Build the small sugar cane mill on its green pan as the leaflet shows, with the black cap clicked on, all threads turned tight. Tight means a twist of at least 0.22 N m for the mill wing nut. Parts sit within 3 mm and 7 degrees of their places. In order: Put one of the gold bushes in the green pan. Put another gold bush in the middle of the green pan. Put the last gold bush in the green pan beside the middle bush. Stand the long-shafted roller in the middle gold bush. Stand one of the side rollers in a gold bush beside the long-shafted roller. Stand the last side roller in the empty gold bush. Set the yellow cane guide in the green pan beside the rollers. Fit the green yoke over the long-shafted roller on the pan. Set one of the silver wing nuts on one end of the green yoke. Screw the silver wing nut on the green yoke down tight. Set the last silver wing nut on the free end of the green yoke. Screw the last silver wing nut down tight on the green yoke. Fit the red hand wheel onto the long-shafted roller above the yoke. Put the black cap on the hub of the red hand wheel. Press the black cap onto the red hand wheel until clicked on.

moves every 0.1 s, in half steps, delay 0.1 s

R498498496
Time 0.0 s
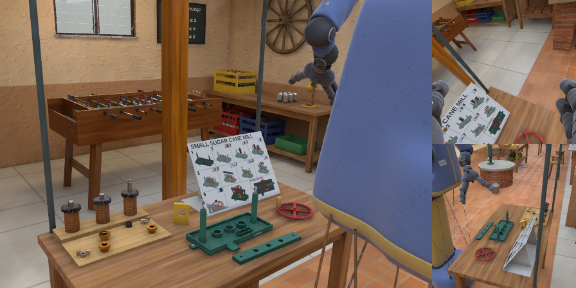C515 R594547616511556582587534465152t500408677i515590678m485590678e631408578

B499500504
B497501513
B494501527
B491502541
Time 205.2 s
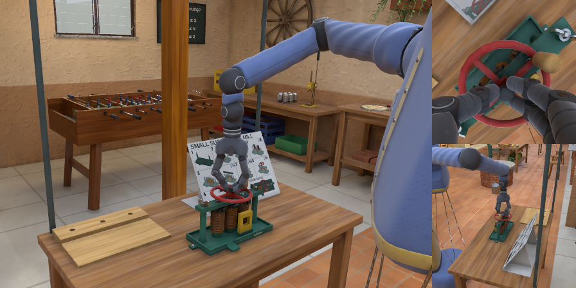C515 R517624563503600499599497489012t500481677i515513677m485519679e598493614

Rt500497499i500504499m500503499
Rt500493499i500510500m500507499
Rt500483500i500521501m500516500
Rt500479500i500522501m500515500
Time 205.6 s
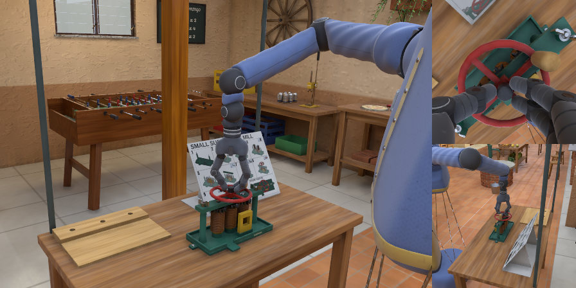C515 R517624563503600499599497489028t500474676i515523677m485526678e598493614

Rt500487501i500514501
Rt500496500
hold
hold
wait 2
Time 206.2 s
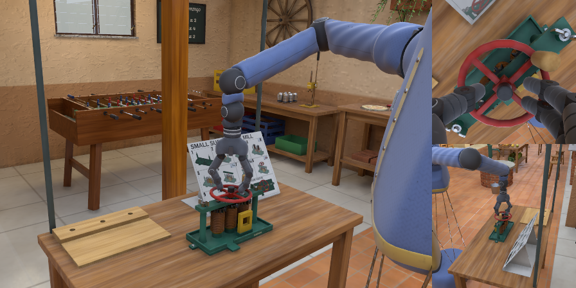C515 R517624563503600499599497489053t500462676i515537678m485537678e598493614

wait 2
R502490498
R500472496
R502450496502498500500
R505430493504494500500
R509418489505486505500e528466501
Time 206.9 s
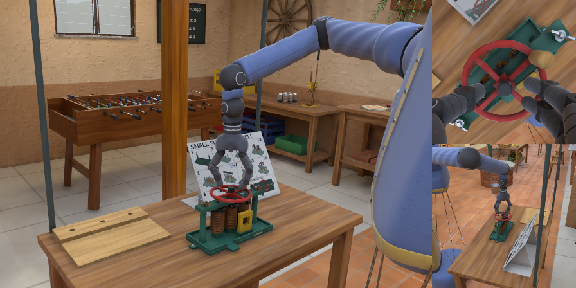C515 R517618563502600500599498490053t500462676i515537678m485537678e600490615

R518412482511474507500e532464502
R527416479515462510500e538468503
R529424475519456512500e540474503
R529434475519456512500e544480505
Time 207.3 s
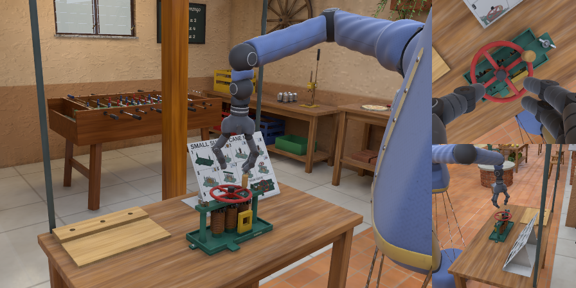C515 R521601560495600508599504511053t500462676i515537678m485537678e608482615

R527444477517462512500e540488503
R520454482513470510500e534492502
R516468488509478505500
R509480491506486503500
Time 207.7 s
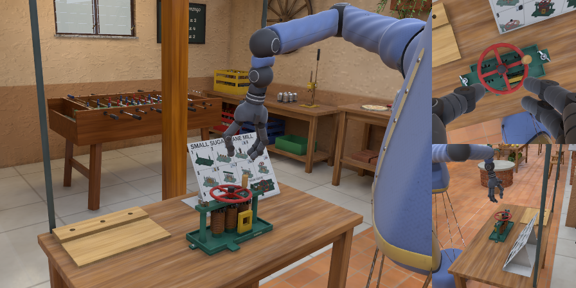C515 R525590557483597516592510537053t500462676i515537678m485537678e614479615

hold
hold
hold
R502496496
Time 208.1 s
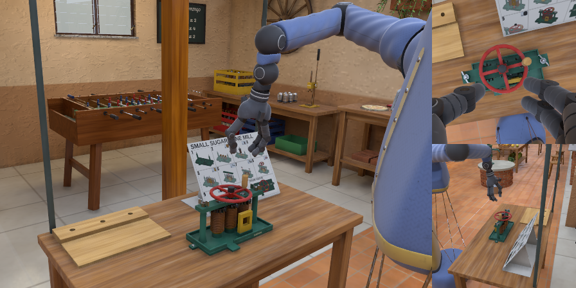C515 R526589556482597517591510541053t500462676i515537678m485537678e614479615

hold
hold
hold
hold
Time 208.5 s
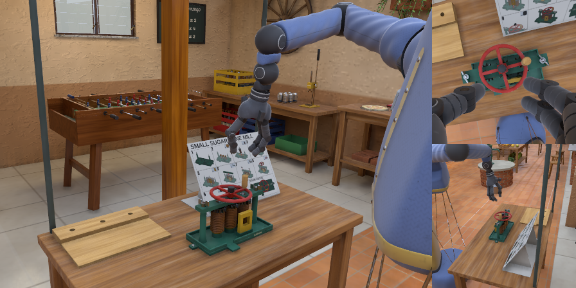C515 R526588556482597517591510541053t500462676i515537678m485537678e614479615

hold
hold
hold
hold
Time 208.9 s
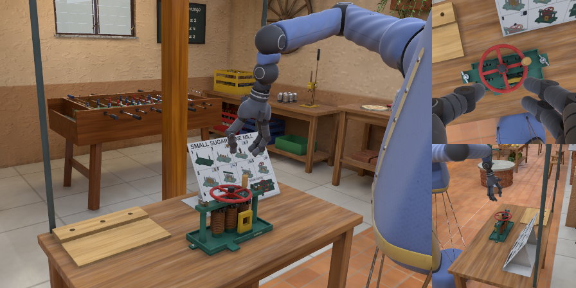C515 R526588556482597517591510541053t500462676i515537678m485537678e614479615

hold
hold
hold
hold
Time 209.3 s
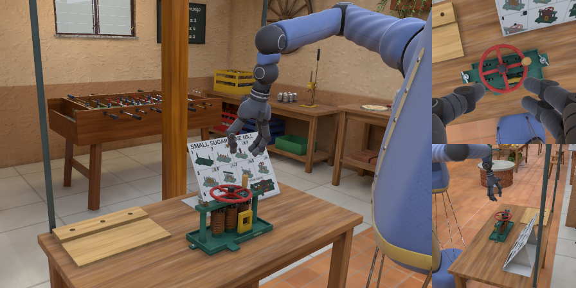C515 R526588556482597517591510541053t500462676i515537678m485537678e614479615

done
